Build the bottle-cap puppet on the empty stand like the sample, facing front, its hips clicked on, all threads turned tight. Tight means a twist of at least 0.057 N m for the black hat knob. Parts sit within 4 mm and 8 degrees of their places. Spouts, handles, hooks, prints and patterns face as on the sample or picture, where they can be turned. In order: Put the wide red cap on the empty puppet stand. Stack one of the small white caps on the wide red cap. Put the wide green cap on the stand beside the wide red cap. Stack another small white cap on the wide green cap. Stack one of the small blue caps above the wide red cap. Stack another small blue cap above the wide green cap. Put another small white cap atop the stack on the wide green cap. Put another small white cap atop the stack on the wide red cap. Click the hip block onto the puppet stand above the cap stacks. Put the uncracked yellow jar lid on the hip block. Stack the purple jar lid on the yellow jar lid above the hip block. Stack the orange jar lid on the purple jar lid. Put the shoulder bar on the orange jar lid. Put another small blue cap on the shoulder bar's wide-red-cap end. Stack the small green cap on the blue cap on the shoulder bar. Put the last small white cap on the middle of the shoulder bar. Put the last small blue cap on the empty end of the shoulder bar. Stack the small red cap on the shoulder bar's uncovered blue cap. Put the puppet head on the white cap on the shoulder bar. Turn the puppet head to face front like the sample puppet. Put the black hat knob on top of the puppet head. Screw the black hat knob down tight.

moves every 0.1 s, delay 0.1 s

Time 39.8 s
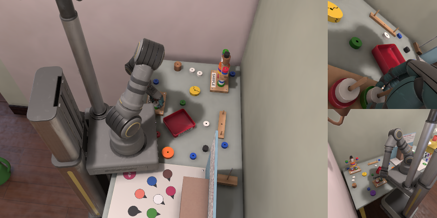C555 R492790459499600499580500440025t513520605i518558605m503557605e490681430

Rt500498500i500503500m500503500
Rt500495500i500504500m500506500
Ri500503500
hold
Ri500501500
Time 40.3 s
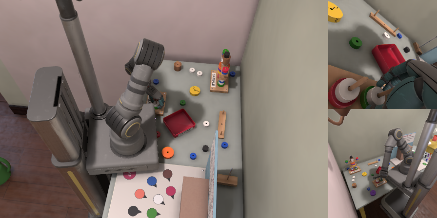C555 R492790459499600499580500440033t513516605i518562605m503562605e490681429

hold
hold
R506492499499497499500
R513485499499493498500t500504500i500498500m501497500
R525484498498487496500t500506500i500495500m501495500
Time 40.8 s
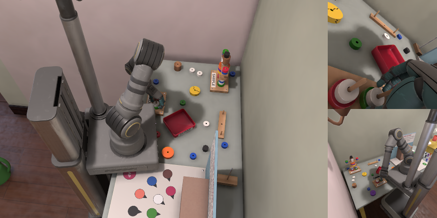C555 R492789459500600499581500442036t513515605i518563605m503563605e489681429

R533490498497482495500
R539497497496479493500t500505500i500496500m500495500
R541499498497478492500t500505500i500496500m500495500
R540500499498477492500i500496500m500495500
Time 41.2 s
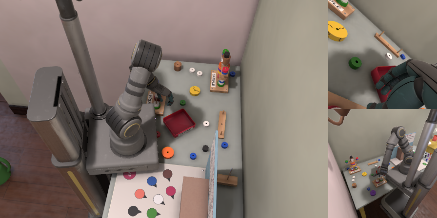C555 R504786458506600496591492460024t513522605i518558605m504558605e488677424

R540500500498477492500t500504500i500496500m500495500
R539500501498477492500t500505500i500496500m500495500
R539501501499478492500i500496500m500495500
R539501502500478492500t500505500i500495500m500495500
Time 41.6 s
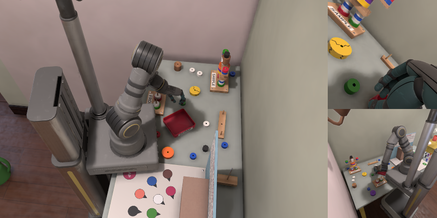C555 R518786459517598496598483487013t513527605i518553605m504552605e489677422

R539501503501478492500t500505500i500495500m500495500
R539500505501477491500t500505500i500495500m500495500
R538500506502477491500t500505500i500495500m500495500
R538501507502477492500t500505500i500495500m500495500
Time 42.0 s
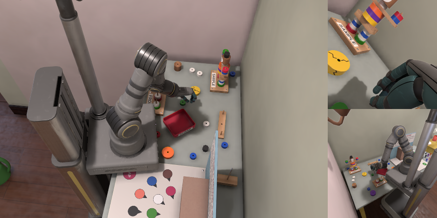C555 R532786460527596502595473513002t513532605i518548605m504546606e491677420

R538501508503477492500t500504500i500495500
R538501510503477492500t500504498i499497499m500498499
R537500511504477492500t500509497i499494498m500497499
R537501512504478493500t500508497
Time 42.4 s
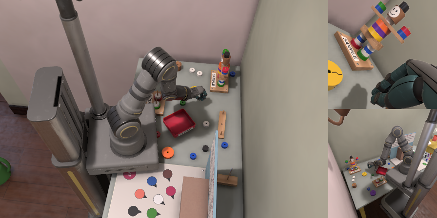C555 R545787464534593513586464537000t513535605i518544606m504542605e498680417

R537500512505478493500t500505499i500497499m500498499
R537500514506477493500m500499499
R537500515506477493500
R536501516506477494500t501504499
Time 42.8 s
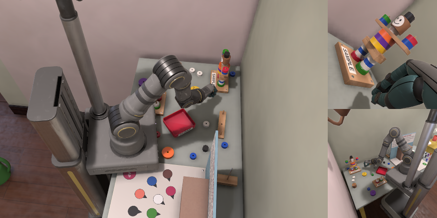C555 R558787469536589528570455556000t512536605i518544606m504541605e506684413

R536501517507477494500
R536501518507477495500
R536500520508477495500
R536500521508477496500
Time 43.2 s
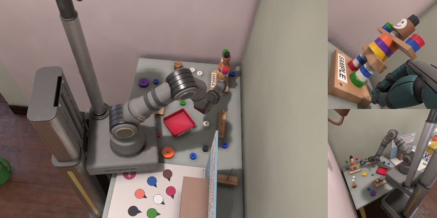C555 R570788476532585543549447569000t513536605i518544606m504542605e516693408

R536500522508477496500
R534502525507479497500
R530505530506482497500
R522506539504487498500
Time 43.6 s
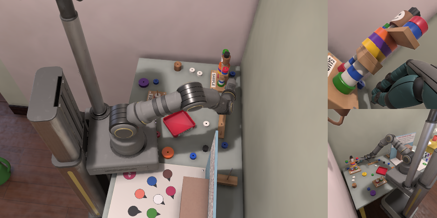C555 R582788484522579557528439574000t513536605i518544606m504542605e525707406

R515506546503493499500
R510504549
R507504547i500498499
R505503541501500499500
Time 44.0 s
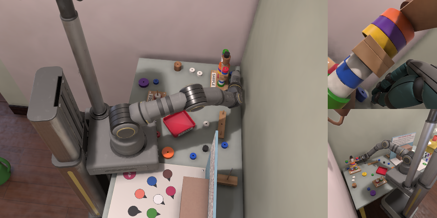C555 R587790500517577561521436574000t513536605i518544606m504542605e527720415

R504502534
R502500521
hold
Ri499496499
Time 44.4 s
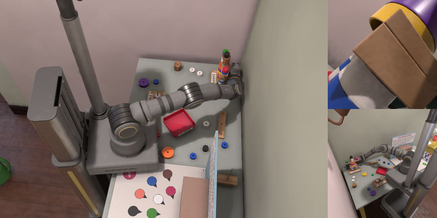C555 R588791511517577562520436574000t513536605i518544606m504542605e526728423

R500499499500500500500
hold
Ri500497499
Rt500503499
hold
R500501500i500498499
R501505500
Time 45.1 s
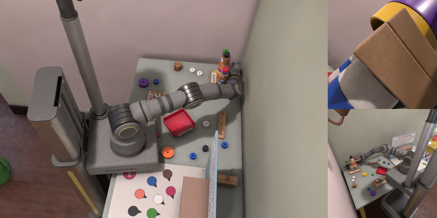C555 R588791511517577562520436574000t513536605i518544606m504542605e526729423

R501509500
R501510499t500504499i499497499
R500509496
R499504490
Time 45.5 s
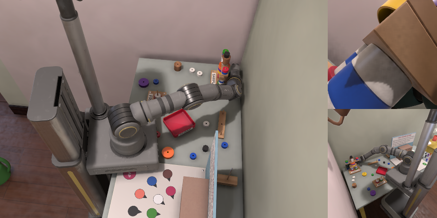C555 R589794511517577562520436574000t513536605i518544606m504542605e526731424

R498503481t501506498i499494498m500498499
R497502473t501508496i499492497m500496498
R496501468500500501500
R495501465t500502498i500495498m500497499
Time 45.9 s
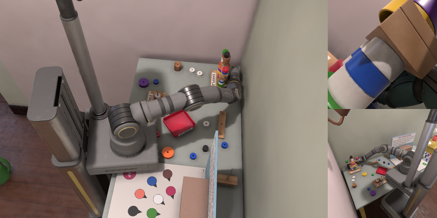C555 R588795508517577562520436574000t513539604i518546606m503542605e527729421

R495500464t500500499i500496499m500498500e504483476
R496500464e504486476
R496500467t500502499m501498499
R497501471t501507497i500493497m501496498
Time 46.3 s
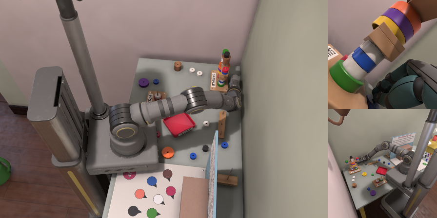C555 R587795495517576562521436574000t512538603i518545606m503542606e528723413

R497498479t501510496i500491496m501496497
R498492487t500504498i500496498m500498498
R499486495t500500499i499499500m500499500
R500482499t500500499i499499500
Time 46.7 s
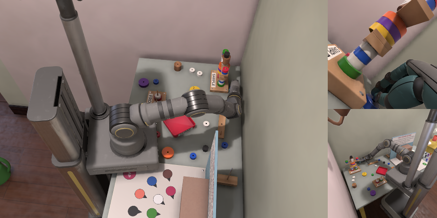C555 R586794487517577562521436574000t512539603i519543605m504541605e529720408

R500484500t500501500m500499500
R500490499
R500495499
hold
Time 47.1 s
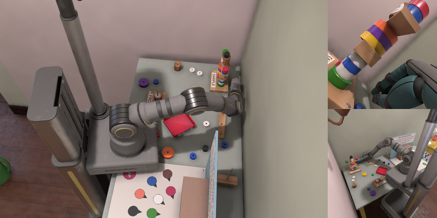C555 R585789487517577562521436574000t512537603i519544606m504541605e528716408

hold
R500499501495500501500m500499499
R501498501489500503500
R501497502484500504500
R501497503481500505500
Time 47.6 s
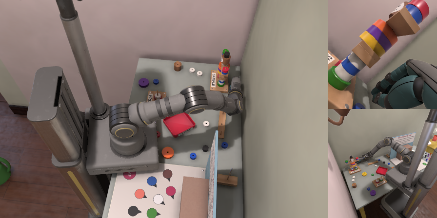C555 R586789487516580558521440577000t512537603i519544606m503541605e527714409

R501497503480500505500
R501496503480500506500
R501497502480500506500
R501497502480500505500
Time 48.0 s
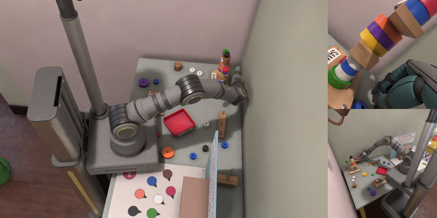C555 R586789487511591541524458587000t512537603i519544606m503541605e523708416

R501497503480500505500i499497499
R501497503480500505500i499498499
R501498503481501505500t499496501i500503501m500505501
R501498502483501504500t499484501i501514501m500514501
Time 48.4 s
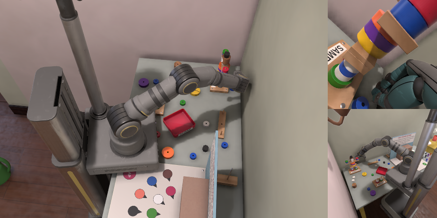C555 R586788487504599515526484595000t512537603i518544606m503541605e519707426

R500498501489501503500t499477501i501519501m500522501
Rt500480500i500519499m500516499
Ri499511499m500512500
Rm500506500
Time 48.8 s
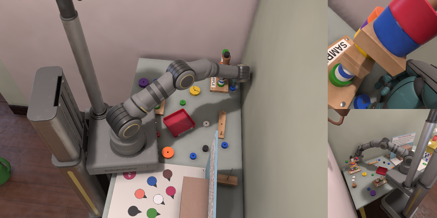C555 R586788488500600500527500596029t511518605i519561607m503559606e516709432

hold
Rt501500500i500500499
R500503500
R500508500
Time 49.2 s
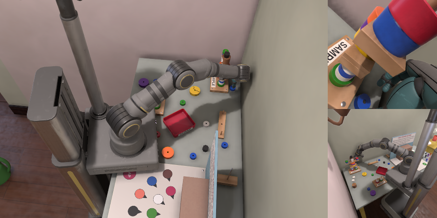C555 R586788488500600500527500596039t512513604i518565605m503565606e516709432

R500515500
R500519500m500499499
R500520499t500505500i500495500m500494499
R500519499
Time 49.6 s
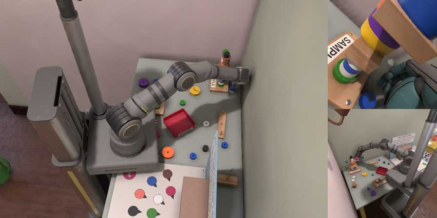C555 R586793488500600500527500596038t512514604i518565605m503565605e517712432

R500513499m500495500
R500507499t500504500i500496500m500496500
R500501499501500500500i500496500m500496500
Rt500503500i500496500m500496500
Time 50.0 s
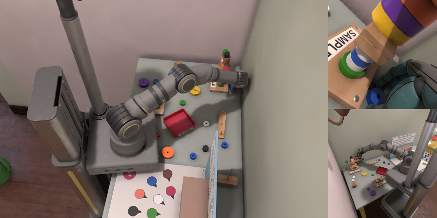C555 R586798488500600500527500596027t513519604i518559605m503558605e518715433

Rt500503500i500496500m500496500
Rt500499500i500501500m500496500
R500493499t500501500i499500500m501500500
R499484497500501500500t500506499i499497499m500500499
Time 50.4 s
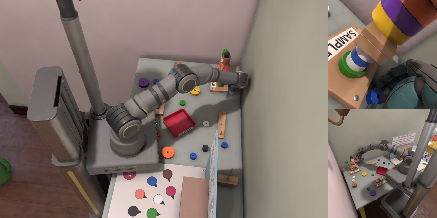C555 R586798488500600500527500596024t513519604i518557605m503555605e518715432

R497476486500504500500
R491474470500510500500t500504500m500499500
R486478456500515500500m500498500e484449479
R479485451500519500500t501504499e480449475
